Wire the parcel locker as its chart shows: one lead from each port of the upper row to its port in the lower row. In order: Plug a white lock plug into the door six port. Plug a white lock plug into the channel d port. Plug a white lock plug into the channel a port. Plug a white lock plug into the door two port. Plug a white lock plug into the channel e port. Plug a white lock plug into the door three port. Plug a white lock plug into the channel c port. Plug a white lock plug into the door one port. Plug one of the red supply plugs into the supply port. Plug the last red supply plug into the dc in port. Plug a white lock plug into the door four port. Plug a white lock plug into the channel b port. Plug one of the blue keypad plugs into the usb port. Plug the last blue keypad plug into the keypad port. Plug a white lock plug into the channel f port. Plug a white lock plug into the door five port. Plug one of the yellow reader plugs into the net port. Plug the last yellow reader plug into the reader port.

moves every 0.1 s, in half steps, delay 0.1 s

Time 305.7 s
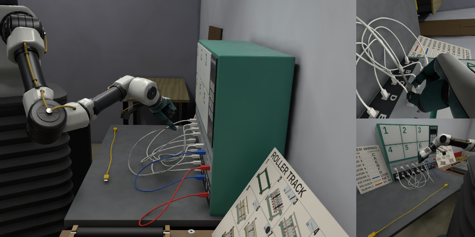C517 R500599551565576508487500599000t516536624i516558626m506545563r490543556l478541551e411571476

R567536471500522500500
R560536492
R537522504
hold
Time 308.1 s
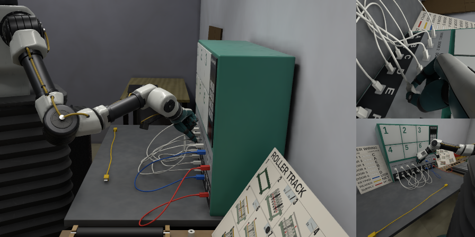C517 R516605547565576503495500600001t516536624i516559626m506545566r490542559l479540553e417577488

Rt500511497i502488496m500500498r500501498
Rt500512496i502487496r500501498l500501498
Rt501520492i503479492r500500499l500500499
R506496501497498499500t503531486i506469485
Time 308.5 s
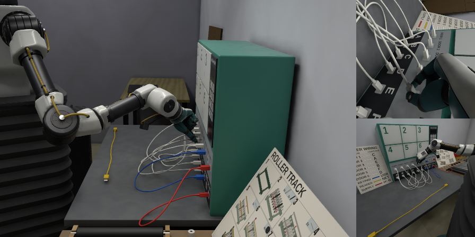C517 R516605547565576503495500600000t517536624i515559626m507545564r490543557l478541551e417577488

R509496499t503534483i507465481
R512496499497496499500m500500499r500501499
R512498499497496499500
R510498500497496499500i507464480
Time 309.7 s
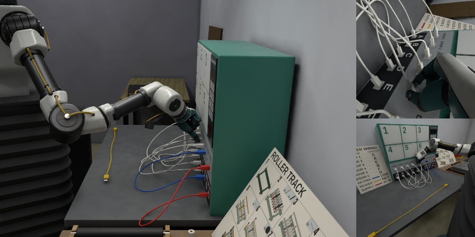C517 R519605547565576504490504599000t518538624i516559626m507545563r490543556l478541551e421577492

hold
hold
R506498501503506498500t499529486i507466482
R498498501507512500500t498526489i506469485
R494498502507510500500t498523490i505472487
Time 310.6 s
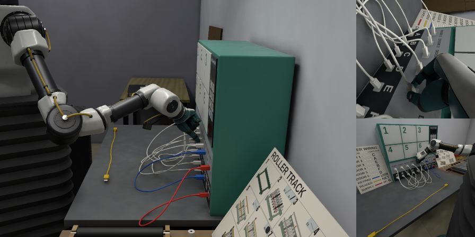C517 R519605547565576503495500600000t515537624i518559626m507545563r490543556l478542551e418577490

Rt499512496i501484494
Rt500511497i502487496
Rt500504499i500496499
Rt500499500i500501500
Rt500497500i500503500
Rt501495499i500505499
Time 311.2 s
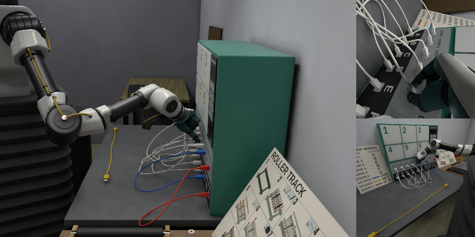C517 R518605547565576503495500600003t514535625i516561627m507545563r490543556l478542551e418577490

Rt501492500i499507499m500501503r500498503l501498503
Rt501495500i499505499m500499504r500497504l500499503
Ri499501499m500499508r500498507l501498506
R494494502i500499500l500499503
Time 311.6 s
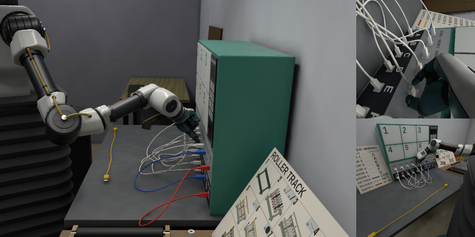C517 R518605547565576503495500600012t515528624i515567625m507544566r490541559l478541553e418577490

R473470499m500501504r500500503l501498503
R447444498m500500502r500500502l501499503
R428426498m500500502r500500502
R427428499r500500502
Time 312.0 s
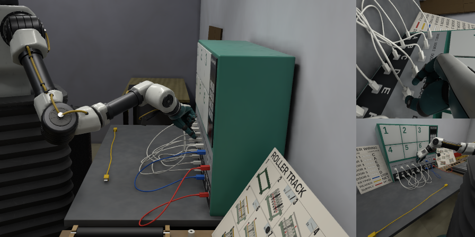C517 R511598547565576503495500600012t515528624i515566626m507544572r490540564l479539558e415569478

R451452502m499500502r500500502l500500501
hold
Rm500500501
hold
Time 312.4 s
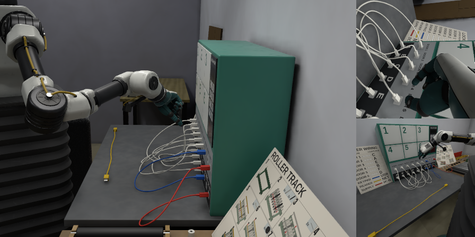C517 R503590546565575503495500600012t515528624i516566626m506544574r490540566l479539559e415560469

hold
hold
B500500495
B500500482
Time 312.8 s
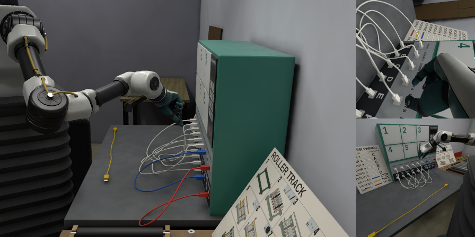C517 R503590546565576503495500600012t515528624i516566626m507544574r490540566l479539559e414560469

B500500464
B500500449
R497496502 B500500440
B500500437
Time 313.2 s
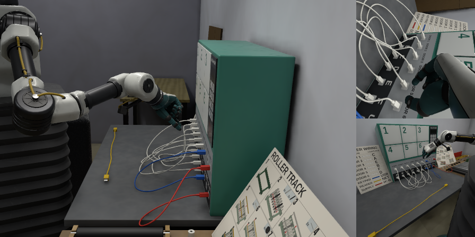C517 R500590530565576496507500600012t515528624i516566626m507544574r490540566l479539559e401560462

B500500439
B500500449
B500500466
B500500484
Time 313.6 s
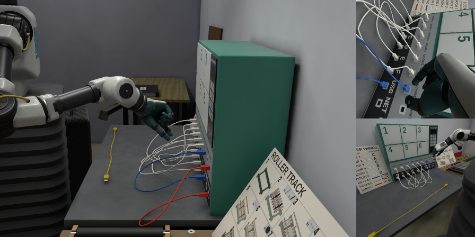C517 R491590507564576485523500597012t515528624i516566626m507544574r490540566l479539559e385560456

hold
hold
R486500522502512511500t500505500i500495500 B500500500
R470500538506524520500
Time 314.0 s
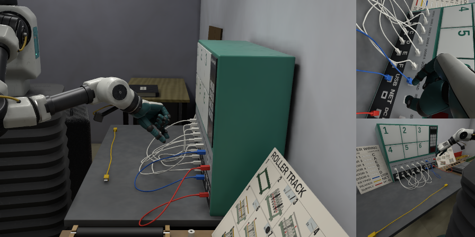C517 R490590505563576484525500597012t515528624i516566626m507544574r490540566l479539559e384562458

R462500548509528523500i500494500
R461500546510528525500t499500500i500498500
R463502545510530525500t500505499i501494498m500500499r500500499
R463502542511530524500t500503500i500498500m500500501r500499500
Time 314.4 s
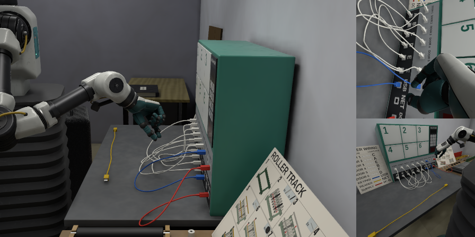C517 R482592514545587479544499590004t515533624i516560626m507544574r490540566l479539559e384579473

R463504542514530524500t501505498i501494498m500500499r500500499
R463506538513528523500t501509497i502489497m500500497r500500497l500501498
R462510533515528521500t500499501i500502501m499500500r500501500l500501500
R460514527516530520500m500500502r500500501l500500501
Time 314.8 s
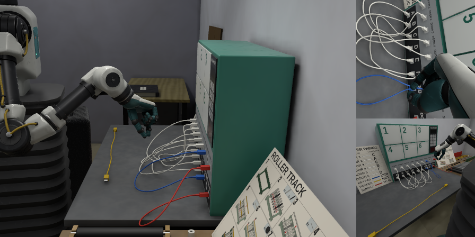C517 R473594521526595480562500579000t516539622i517552624m507544572r490540564l479539558e384589489

R460518520518530519500
R463522516518528519500i499502500m500500501
R461524510520528518500
R462528504521528517500
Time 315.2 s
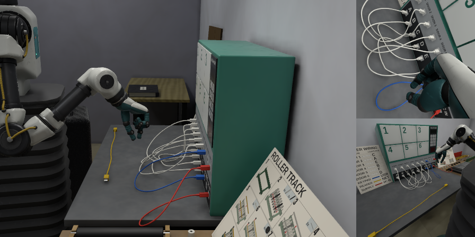C517 R465598525509599490577500564001t515535625i516558626m506544575r490540566l478539560e378591492

R461532500520528515500
R461536496522528514500
R460540488524528513500
R460544484525530512500
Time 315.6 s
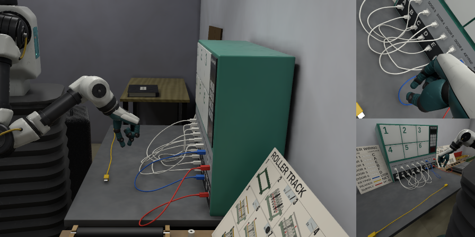C517 R456606525497600505589500547001t515535625i516558625m506544575r490540566l478539560e367585480

R459546482524530510500
R460546484525530507500
R458550485525528507500
R460552488525528507500
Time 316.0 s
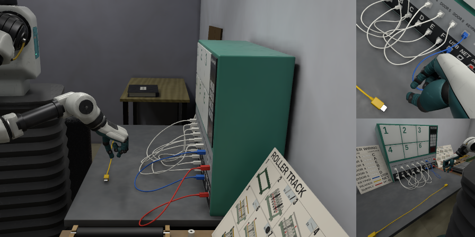C517 R447615522494597523596500527001t515535625i516558625m506544575r490540566l478539560e354573466

R467556501521522505500
R476554514514516503500
R487534516507508500500
hold
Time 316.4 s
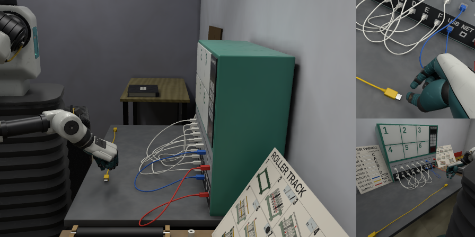C517 R441627522495593537599501512001t515535625i516558625m506544575r490540566l478539560e344576473

hold
hold
hold
hold
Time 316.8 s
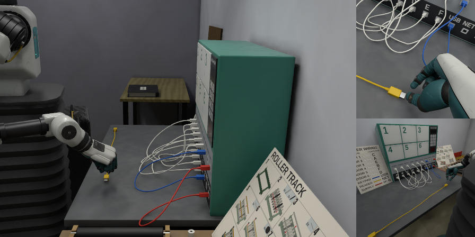C517 R441627523495593537599500512001t515535625i516558625m506544575r490540566l478539560e344576473

R502498503
R504500502
hold
hold
hold
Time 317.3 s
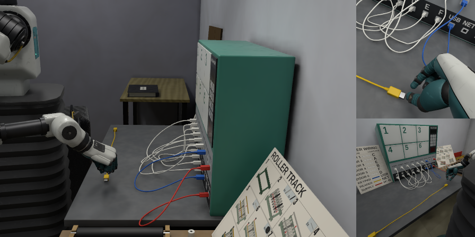C517 R441627523495593537599500512001t515535625i516558625m506544575r490540566l478539560e344576473

R499506523
R495514542500502500500
R494516555
R494516555
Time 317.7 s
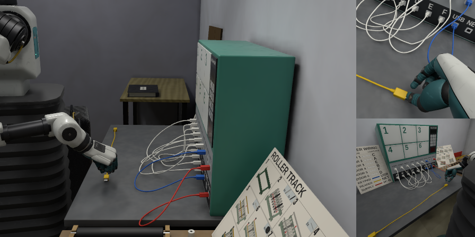C517 R440630529496593538599500511001t515535625i516558625m506544575r490540566l478539560e340585488

R495516549
R496518544
R497520534
R499522523
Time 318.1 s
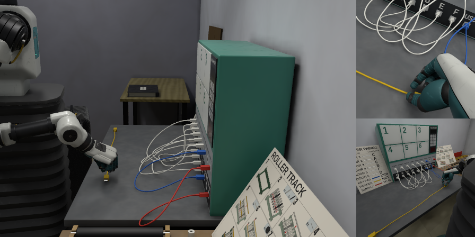C517 R439634538496593537599500511001t515535625i516558625m506544575r490540566l478539560e338590507

R501522512
R501520504
R501510502
hold
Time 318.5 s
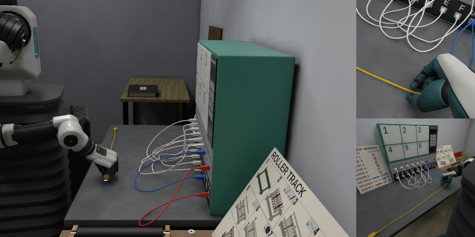C517 R439637539496593538599500511001t516535625i516558625m506544575r490540566l478539560e337591509

R501502497
R503502493t499500499
R501502487498498501500t498500499
R501502484498492501500
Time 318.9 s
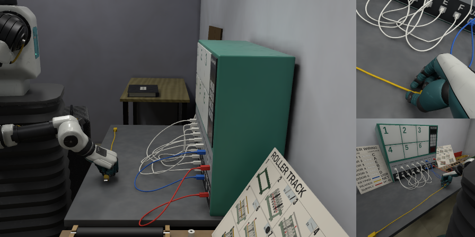C517 R439638538496593537599500512000t516536624i516557625m506544575r490540566l478539560e338590506

R502500482500478500500t497499500
R502500479500468500500
R502502479500462500500i500502501
R504502481500460500500
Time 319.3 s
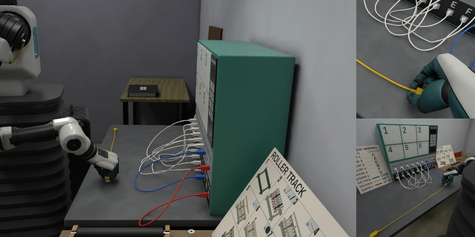C517 R439638533489593536595499532000t516536624i516558625m506544575r490540566l478539560e344587490

R505502479498460501500t497498501
R507502475498462501500
R512502472499462503500i499501500
R517504469499462503500
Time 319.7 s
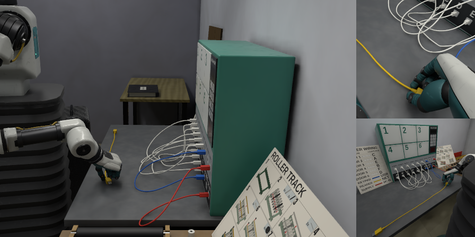C517 R440638529479593531583500556000t516536624i516559626m506544575r490540566l478539560e356582477

R523504467498462501500
R528502463500464500500
R534502462500468500500t496498501
R538502464500472500500
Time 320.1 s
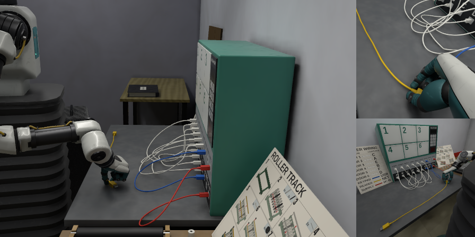C517 R445638521472593525566500575000t516536624i516558626m506544575r490540566l478539560e369579471

R539502466498476501500
R539502468498480501500t495497500
R535502473500484500500t494496500
R530498480500488500500i500501499
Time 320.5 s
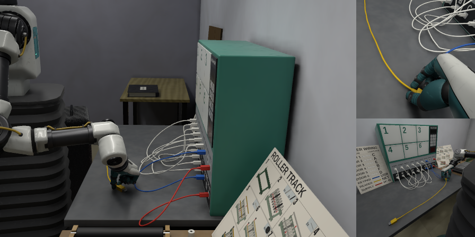C517 R453637515468593521554500584000t516536625i516559626m506544575r490540566l478539560e380579473

R516490489t494497500
R506478498i500500499
R498470504t500500499i500500501
R495470506t503502500
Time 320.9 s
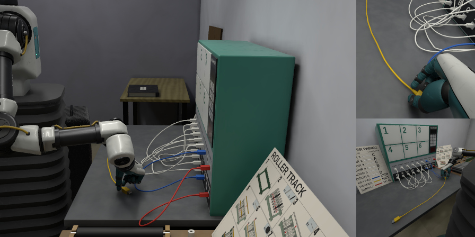C517 R455634513468593519552500585003t511533625i516559625m506544575r490540566l478539560e382578472

R495482503t504502500
hold
hold
hold
R497478499495502493500t500492500i499508500
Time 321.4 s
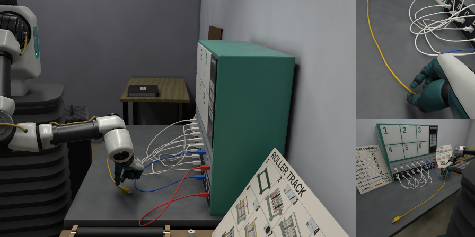C517 R455632513468593519552500585001t515535625i516559626m506544575r490540566l478539560e382577471

R493460497491506487500
R491464497485508479500
R491482497483510475500
R488492496482512474500
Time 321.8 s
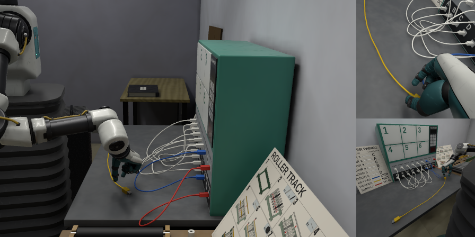C517 R454627512479597513556501583013t514527625i515566626m506544575r490540566l478539560e376570462

R491494497481512472500
R491494497481512472500
R492494498479512473500
R490494500479512476500
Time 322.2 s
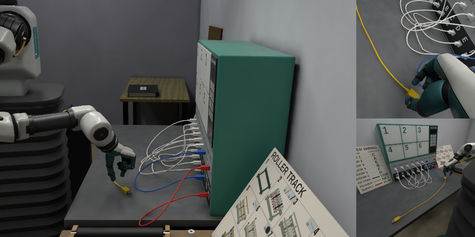C517 R453626510499600501563500578013t515527625i515566626m506544575r490540566l478539560e366567459

R492496498480512478500
R494496499487508485500
hold
hold
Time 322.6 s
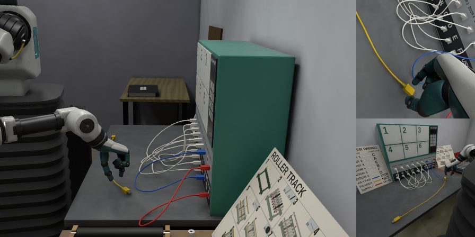C517 R451625509512599489568500573013t515527625i515566626m506544575r490540566l478539560e358571464

hold
hold
B500500501
B500500511
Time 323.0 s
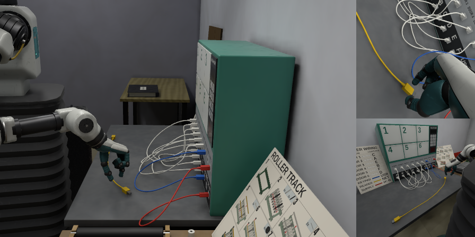C517 R452625509512599489568500573013t515527625i515566626m506544575r490540566l478539560e358571464

B500500526
B500500537
B500500535
B500500522
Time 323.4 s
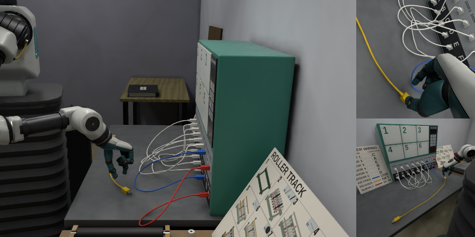C517 R456625517513599490562500578013t515527625i515566626m506544575r490540566l478539560e367571464

hold
hold
hold
hold
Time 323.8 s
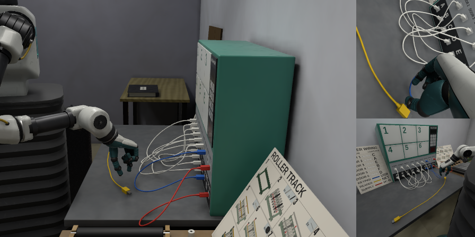C517 R457625519513599490560500580013t515527625i515566626m506544575r490540566l478539560e369571465

hold
R498498501490504490500
R494498499482510478500
R490496500478512472500
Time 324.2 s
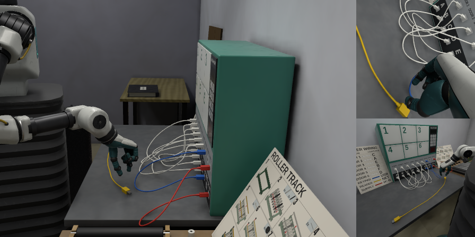C517 R457625519517597486562500579013t515527625i515566626m506544575r490540566l478539560e363576470

R492494498476512473500
R493496497475514474500
R493498497475514474500
R493502497475514474500
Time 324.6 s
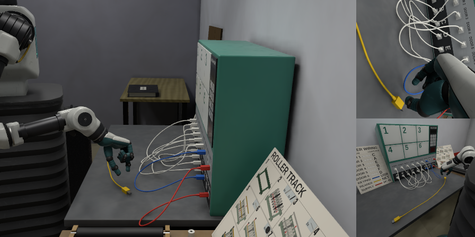C517 R456624517534589468569500572013t515527625i515566626m506544575r490540566l478539560e349586490

R495508496474512477500
R496530498479508483500
R497546499488506489500
R498534501494502495500
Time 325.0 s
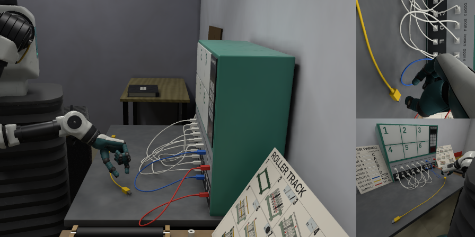C517 R455628516543577452574500567013t515527625i515566626m506544575r490540566l478539560e340589506

R501512502
R502500503500500500500
hold
hold
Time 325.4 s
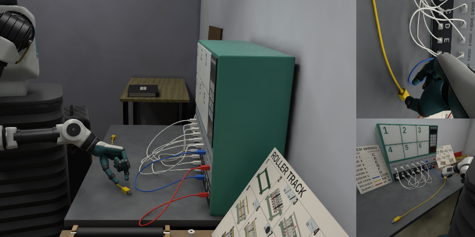C517 R455631515544576451575500566013t515527625i515566626m506544575r490540566l478539560e340589507

hold
R513510486500504500500
R523524474500506500500
R521532478
R512530489500502500500
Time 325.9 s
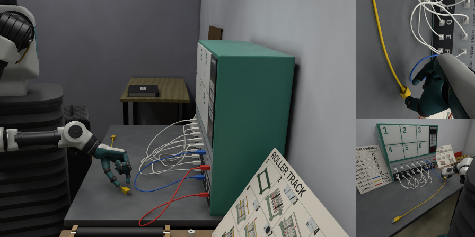C517 R457635512542576450576500565013t515527625i515566626m506544575r490540566l478539560e344590502

R503518498
hold
Rt501500500
hold
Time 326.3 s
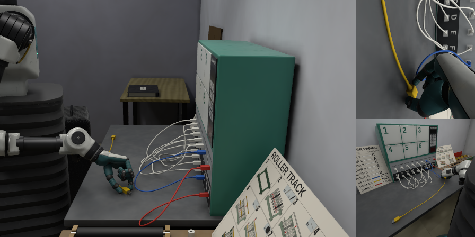C517 R458638511542575450577499564013t514527624i515566626m506544575r490540566l478539560e344590502

Rt501506500i501493500
hold
Ri501492500
Rt500505500i501491499
